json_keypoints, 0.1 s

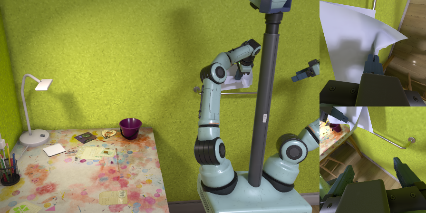R 338 -372 1177, 52 62 -59, 76 -65 -1, 94. L 432 -95 1142, 53 1 -85, -85 -2 -53, 2. Camera -1046 493 1659, 90 -10 -42, -10 -99 3
{"right": {"points": [275.7, -446.7, 1247.2, 294.8, -335.6, 1176.9, 381.7, -409.3, 1176.3]}, "left": {"points": [369.2, -95.7, 1244.2, 423.2, -95.0, 1136.5, 441.6, -94.6, 1147.9]}}

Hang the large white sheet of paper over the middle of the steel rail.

{"right": {"points": [275.9, -446.7, 1247.1, 294.9, -335.6, 1176.9, 381.9, -409.3, 1176.2]}, "left": {"points": [396.9, -90.4, 1239.6, 451.3, -83.5, 1132.4, 468.3, -83.7, 1142.9]}}
